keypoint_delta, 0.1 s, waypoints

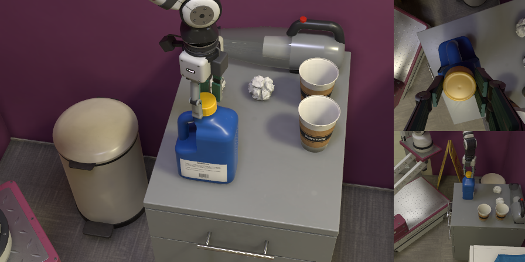R -26 904 838, 0 100 0, 48 0 88, 46. Camera 1125, -3 76 64, 100 5 0

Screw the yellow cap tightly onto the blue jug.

R498512499482501538523500463
